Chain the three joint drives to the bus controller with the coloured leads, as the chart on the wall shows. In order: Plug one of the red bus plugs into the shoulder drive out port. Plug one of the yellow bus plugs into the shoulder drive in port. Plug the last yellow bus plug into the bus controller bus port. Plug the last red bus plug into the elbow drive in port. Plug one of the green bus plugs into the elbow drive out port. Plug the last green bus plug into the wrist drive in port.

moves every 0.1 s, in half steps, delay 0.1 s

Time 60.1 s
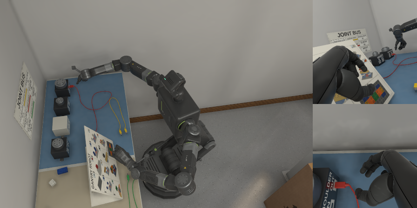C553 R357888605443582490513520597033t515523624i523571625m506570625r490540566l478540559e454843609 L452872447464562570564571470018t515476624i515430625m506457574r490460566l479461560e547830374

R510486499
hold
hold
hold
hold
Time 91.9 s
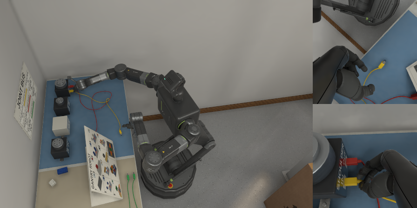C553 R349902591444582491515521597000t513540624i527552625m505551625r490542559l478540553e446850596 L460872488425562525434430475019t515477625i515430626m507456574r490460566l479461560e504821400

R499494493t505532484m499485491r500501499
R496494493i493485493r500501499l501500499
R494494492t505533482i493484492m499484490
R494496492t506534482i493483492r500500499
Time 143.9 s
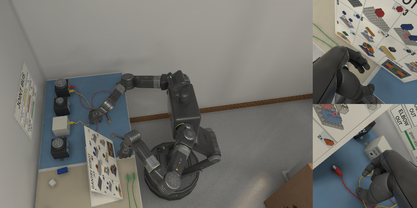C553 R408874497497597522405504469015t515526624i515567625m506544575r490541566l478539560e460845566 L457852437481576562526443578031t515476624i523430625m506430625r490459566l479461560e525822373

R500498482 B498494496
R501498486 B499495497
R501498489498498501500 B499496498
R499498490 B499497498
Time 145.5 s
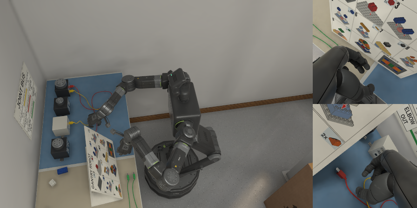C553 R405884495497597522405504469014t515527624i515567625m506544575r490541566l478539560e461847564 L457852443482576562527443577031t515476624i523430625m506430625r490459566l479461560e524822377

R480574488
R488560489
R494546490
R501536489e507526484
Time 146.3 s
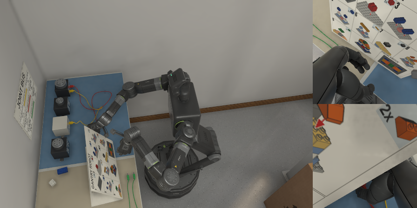C553 R401904490497597522405504469014t515527624i515567625m506544575r490541566l478539560e463857557 L457852442482576562527443577031t515476624i523430625m506430625r490459566l479461560e524821377

hold
hold
R503496503
hold
Rt500505500i500496500
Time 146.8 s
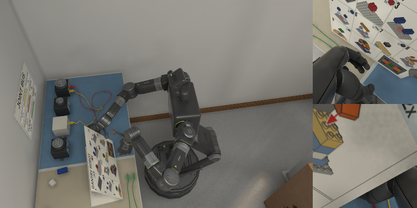C553 R401906489496597522405504469014t515527624i515567625m506544575r490541566l478539560e464858557 L457852442482576563527443577031t515476624i523430625m506430625r490459566l479461560e524821377

hold
Rt500505500i500495500
Rt500504500i500495500
Rt500504500i500495500
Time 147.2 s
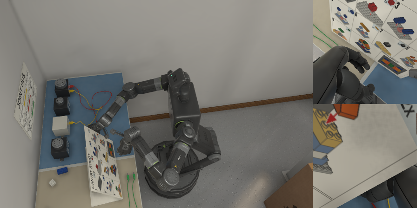C553 R401906489496597522405504469007t515531624i515563625m506543575r490541566l478539560e464858557 L457852442482576563527443577031t515476624i523430625m506430625r490459566l479461560e524821377

Rt500504500i500495500
Rt500501500i500498500
Rt501508497i502492497m500500498r500500499l500500499
Rt502515495i503485494m500500497r500500497l501500497
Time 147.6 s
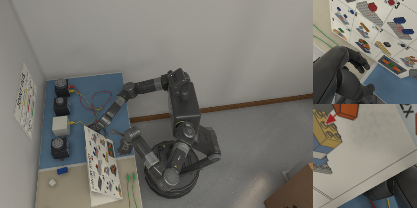C553 R401906489496597522405504469004t515533625i515560626m506543575r490541566l478539560e464858557 L457852442482576563527443577031t515476624i523430625m506430625r490459566l479461560e524821377

Rt502520492i503481492
Rt502519493m500500497r500500497
Rt502519493m500500497r500500497l501500498
Rm500500497l501500498
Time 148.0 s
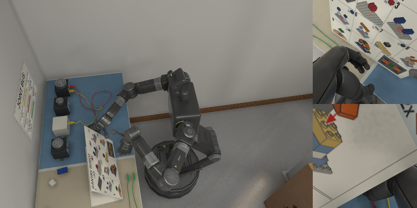C553 R401906489496597522405504469001t515535624i516558625m506544572r490541563l479539557e464858557 L457852442482576563527443577031t515476624i523430625m506430625r490459566l479461560e524821377

Rm500500497r500500497l500500498
Rm500500497r500500497l500500498
hold
Rm500500497r500501497l500501498
R503498503
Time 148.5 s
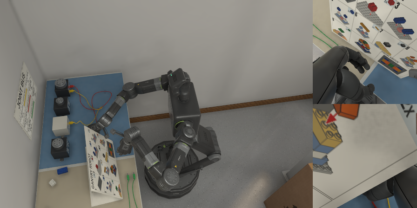C553 R401906489496597522405504469001t515535624i516558625m506544567r490540559l479539554e464858557 L457852442482576563527443577031t515476624i523430625m506430625r490459566l479461560e524821377

R502496506
Rt503519493m500500497r499501499l500501499
hold
hold
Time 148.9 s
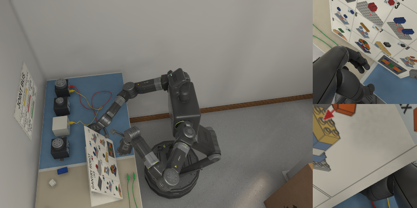C553 R401906490496597522405504469001t515535624i516558625m506544564r490542557l478541552e464858557 L457852442482576563527443577031t515476624i523430625m506430625r490459566l479461560e524821377

R503478516m500501499r500501499l500501499
R503456531500502500500
R505440556496510498500
R506440573491520492500
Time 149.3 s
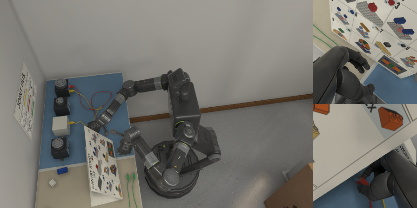C553 R402901493497597522405503470002t515535624i516558625m506545562r490542556l478542551e463857560 L457852442482576563527443577031t515476624i523430625m506430625r490459566l479461560e524821377

R508444584487530487500
R508448584486534486500
R506458570487536485500 L496500508
R506466557487536485500e503496526 L493502516
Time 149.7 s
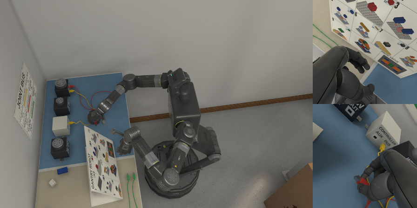C553 R403890509507599513401509488002t515535624i516558625m506545562r490543556l478542551e463853573 L457852443482576563527443577031t515476624i523430625m506430625r490459566l479461560e524821377

R506476539487536485500 L488502526
R507484528486536486500 L484502531
R505486519486536486500 L481504537
R506490513486536486500 L478506542
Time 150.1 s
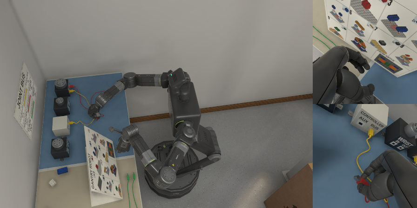C553 R405886515519598500402519512002t515535624i516558625m506545562r490543556l478542551e463852577 L454853447482576562527443577031t515476624i523430625m506430625r490459566l479461560e520820379

R506492508486536486500 L478506545
R507494502486538486500 L476506546
R507496502486536486500 L476506546
R507496502486536486500 L474506547
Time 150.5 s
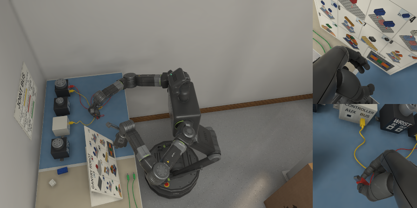C553 R406885516526595484411530533002t515535624i516558625m506545562r490543556l478542551e463852576 L449855456482576562527443577031t515476624i523430625m506430625r490459566l479461560e512819384

R508496504486536486500 L476506546
R508494504486536486500 L476506546
R508496504486536483500 L476506546
R507496502484536484500e498498501 L476506546
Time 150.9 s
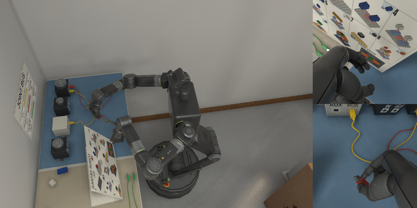C553 R407884515529590468425543550002t515535624i516558625m506545562r490543556l478542551e463853575 L443856465482576562527443577031t515476624i523430625m506430625r490459566l479461560e503818390

R508496501486536486500e499492508 L475506545e465490537
R510496502486536486500e499486514 L475506545
R510494502486536486500e502492512 L476504546
R510496502486536486500e501496510 L476506546
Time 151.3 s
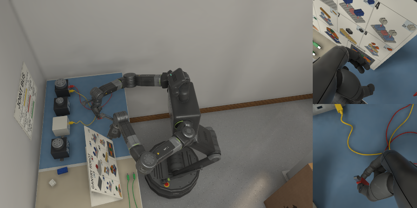C553 R409884515528583452444555562002t515535624i516558625m506545562r490543556l478542551e463852576 L438858474482576562527443577032t515476624i523430625m506430625r490459566l479461560e496816397

R510496502486536486500e502496514 L475506545
R510496502486536486500e502500514 L475506545
R510494499486536486500 L475506545
R510496499486536486500 L476506546
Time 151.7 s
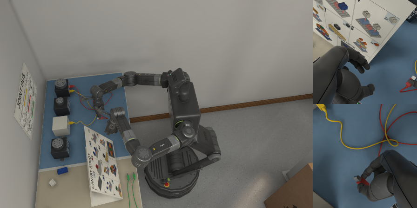C553 R410883514522575437466566567002t515535624i516558625m506545562r490543556l478542551e464851579 L433860483482576562527443577032t515476624i523430625m506430625r490459566l479461560e490816405

R511496501486536486500 L476506543
R511498501484536484500e505502522 L476506543
R513498500484536484500 L476506540
R510496499486536486500 L478504539
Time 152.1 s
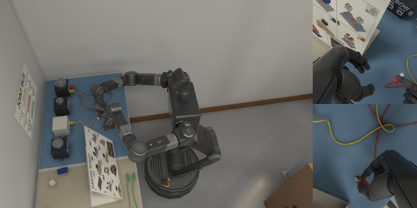C553 R411883514512566426490575565002t515535624i516558625m506545562r490543556l478542551e465854582 L427861491482576562527443577032t515476624i523430625m506430625r490459566l479461560e484816414

R512496498486534486500 L481504534
R512496498487532487500 L485504528
R512496498488528489500 L488502523
R509496498491522492500 L491500518500502500500
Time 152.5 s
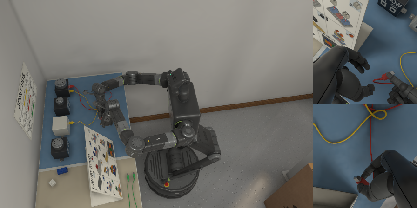C553 R412882513499558419512581558002t515535624i516558625m506545562r490543556l478542551e466856586 L423863498482576562527443578032t515476624i523430625m506430625r490459566l479461560e481817421

R506498498495512494500 L498500510
hold
R502496499 L502498499
hold
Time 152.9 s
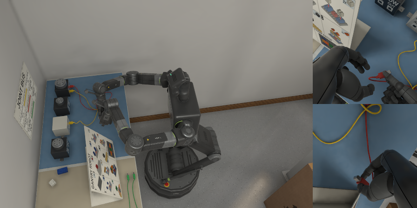C553 R413882513495556417519582554002t515535624i516558625m506545562r490543556l478542551e467858587 L422863500483576562528443577032t515476624i523430625m506430625r490459566l479461560e479817424

hold
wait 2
R503498497t504519493 L506496501
R505498496
hold
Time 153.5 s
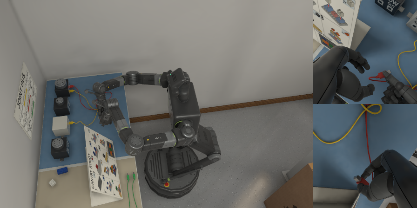C553 R413882513495556417519582554002t515535624i516558625m506545562r490543556l478542551e467858587 L422863500483576562528443577032t515476624i523430625m506430625r490459566l479461560e479817424

hold
R502498499
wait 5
L494516505498500501500
L485534513495500504500
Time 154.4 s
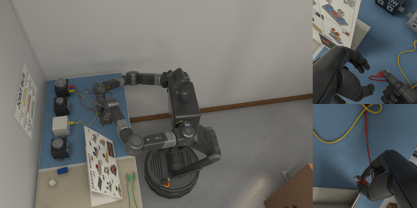C553 R413882513495556417519582554002t515535624i516558625m506545562r490543556l478542551e467858587 L423863500483576562528443577032t515476624i523430625m506430625r490459566l479461560e479817424

L479552518494502505500
R501498502498502501500 L477554519495502507500
L480550519497502505500
L487540519
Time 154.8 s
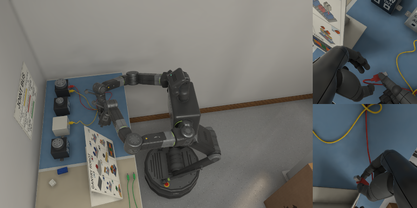C553 R413882513494555417519582554002t515535624i516558625m506545562r490543556l478542551e467858587 L418872503481578560530446579032t515476624i523430625m506430625r490459566l479461560e477821428

L493530519498500501500
L496524517
R503498497 L496520517
L496518514
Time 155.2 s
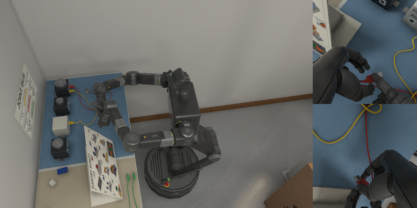C553 R413882513494555417519583553002t515535624i516558625m506545562r490543556l478542551e467858588 L416879507481578559531448579032t515476624i523430625m506430625r490459566l479461560e475825433

L501512510
hold
hold
hold
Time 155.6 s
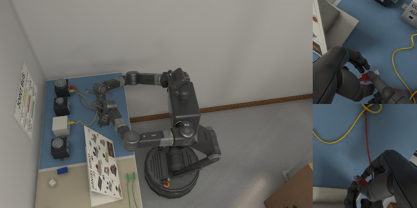C553 R413882513494555417519583553002t515535624i516558625m506545562r490543556l478542551e467858587 L415882509481578559531448579032t515476624i523430625m506430625r490459566l479461560e474826435

hold
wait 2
L500498497497502497500t500497500i500503500m500502500
L499496498495504494500t500495500i500505500m500504500
L500496500492504494500m500504500
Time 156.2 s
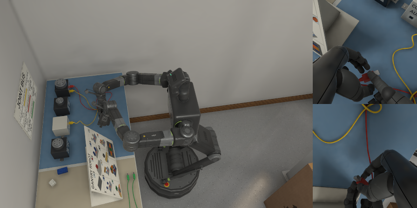C553 R413882513494555417519583553002t515535624i516558625m506545562r490543556l478542551e467858587 L415882509481579559531448580031t515476624i523430625m506430625r490459566l479461560e474826435

L501496502493504495500t500496500i500505500m500504500
L502498499496502495500t500496500i500505500m500504500
Lt500496500i500505500m500504500
L503498497500500500500t500496500i500505500m500504500
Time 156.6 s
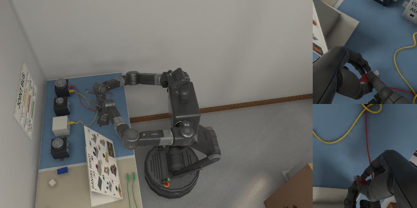C553 R413882513494555417519583553002t515535624i516558625m506545562r490543556l478542551e467858587 L415882509486582556531450581020t515470624i523437625m506435625r490459566l479461560e474826438

Lt500496500i500505500m500504500
Lt500501500i500501500m500504500
Lm500505500
Lt500496499i500504499m500501500
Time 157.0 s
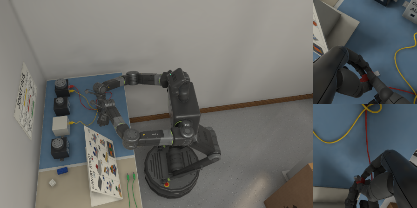C553 R413882513494555417519582553002t515535624i516558625m506545562r490543556l478542551e467858587 L415882509486582556531450581014t515468625i524440626m506439625r490459566l479461560e474826438

Lt500490498i499506499m500501499r500500499l500500498
Lt501484496i499508498m500503498r500500497
Lt501484495i498509497m500505497l500500497
Lm500507497r500500497
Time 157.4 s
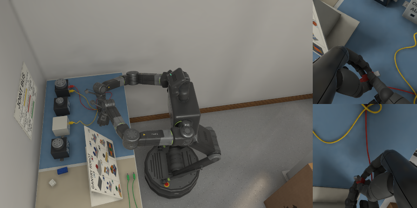C553 R413882513494555417519583553002t515535624i516558625m506545562r490543556l478542551e467858588 L415882509486582556531450581012t515467625i524441626m506440625r490460565l479461558e474826438

Lr500500497l501500498
Li499510497r500500497l501499498
Lr500500497l501499498
hold
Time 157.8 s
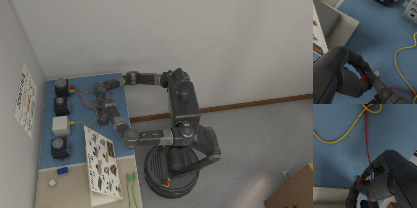C553 R413882513494555417519583553002t515535624i516558625m506545562r490543556l478542551e467858587 L415882509486582556531450581011t515467624i524441626m507440625r490460561l479460556e474826438

Li498509497r500500497l500500498
hold
hold
Rt502512496i502489496 Lt502486496r499499498l500499498
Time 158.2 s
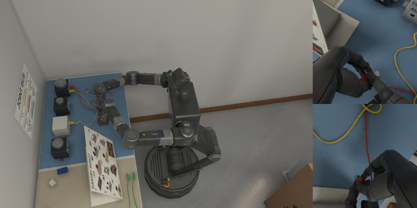C553 R413882513494555417519583553002t515535624i516558625m506545562r490543556l478542551e467858588 L415882509486582556531450581011t515467624i525441626m507440625r490460558l479460553e474826438

R502496499t500502500i500498500
R503496500t500499500i500501500
Rt500498500i500501500
Rt500498499i500501499 Lr500498499l500499499
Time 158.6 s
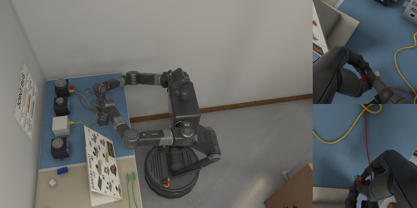C553 R413881513494555417519583553004t515534624i516560626m506545562r490543556l478542551e467858588 L415882509486582556531450581011t515467625i524441626m507440625r490459557l478459552e474826438

R502498499t500497500i499502500
Rt500493500i499508500m500499503r500499502l500499502
Rt500492501i499509500m500499504r500499504
Ri500507500m500499508r500497505l501498506
Rm500500505r500499506l501499503
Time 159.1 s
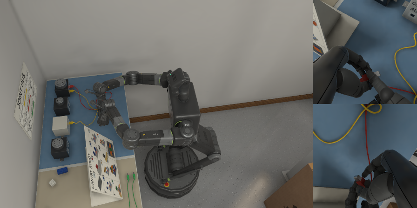C553 R413882513494555417519583553013t515527624i515567625m506544565r490542558l478541552e467858588 L415882509486582556531450581011t515467625i524441626m507440625r490457556l478458551e474826438

Rr500500504l501497504
Rt500499500m500500502r500501503l501499503
Rm500500502r500500502
R503496500m500500502r500500502 Lt503485496
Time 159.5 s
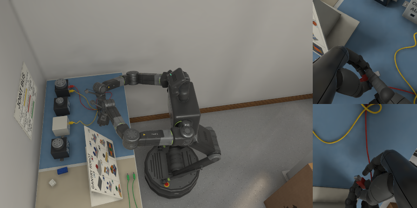C553 R413882513494555417519583553018t515524625i515570625m507544570r490541564l479538557e467858588 L415882509486582556531450581011t515467625i524441626m507440625r490457556l478458551e474826438

R504492507m500500502l500500501
R505478527m500500502r500500501l500500501
R507464549501498502500m500500502
R514448567m500500502
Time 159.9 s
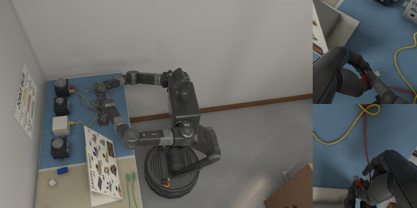C553 R413880515494555417519582553018t515524625i515570625m507544572r490541565l479539559e468857589 L415882509486582556531450581011t516467625i524441626m507441625r490457556l478458551e474826438

R526440575501494507500e521460569
R543436576499488514500
R560432575500482518500e545468588
R567430571498480520500e551464585
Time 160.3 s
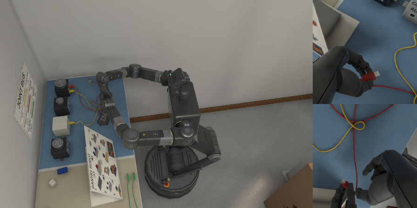C553 R418869529494555417512583554018t515524625i515570625m507543574r490541566l479539559e472851602 L415882509486582556531450581011t516467625i524441626m507441625r490457556l478458551e474826438

R567428571500480521500e555464582
R566432570498480520500e557470575
R568430569498480520500e559476568 L499498498
R568430569498480520500 L490496498500502500500
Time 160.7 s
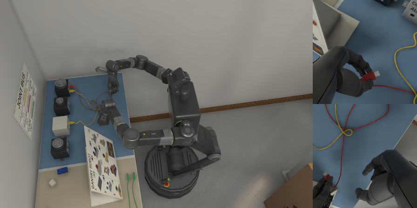C553 R431856544497554416493584554018t515524625i515570625m507544574r490541566l479539559e483845619 L415882509486582556531450581011t516467625i524441626m507441625r490457556l478458551e474826438

R569430570500480521500 L480496498501506502500
R573432569500478521500 L470496499503508500500
R578438565500478521500 L463496500504508502500
R584442560499478524500 L459494498504510502500
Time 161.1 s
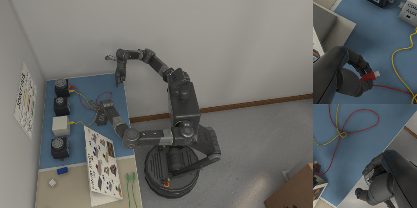C553 R444843558501553415474582551018t515524625i515570625m507544574r490541566l479539559e497841631 L411882509488581557533450580011t516467625i524441626m507441625r490457556l478458551e473827439

R592450554499478524500 L458494496504510502500
R600458544498476525500 L457494499504510502500
R609468537499474527500 L456494500504510502500
R614480524499474527500 L456494500503510503500
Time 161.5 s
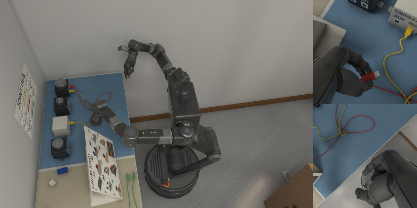C553 R462833569505553415454576545018t515524625i515570625m507544574r490541566l479539559e517837641 L403881509491580560539448576011t516467625i524441626m507441625r490457556l478458551e473829443

R618490516499474527500 L457494499503510503500
R617498509498476525500e695470493 L462494498503508503500
R609500506498478523500e665498479 L469496497503508500500
R588502502497482518500 L473496499503506500500
